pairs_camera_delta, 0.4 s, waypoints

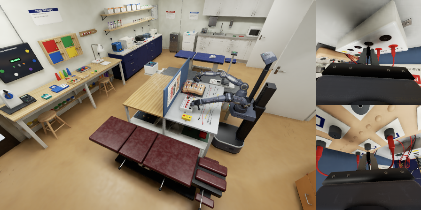R 572 -343 2169, -62 74 25, 42 58 -70, 11. L 472 -8 1826, -22 13 97, -94 23 -24, 11. Base. Camera 1270, -2 -76 -64

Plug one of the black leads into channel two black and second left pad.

R: position x=+0 y=+4 z=+3 rotation rx=+0.0 ry=+0.2 rz=-0.2 grip=-11 | L: position x=+0 y=+3 z=+3 rotation rx=-0.1 ry=-0.1 rz=+0.0 grip=-11 | base forward=+0 left=+0 turn_left=+0.0
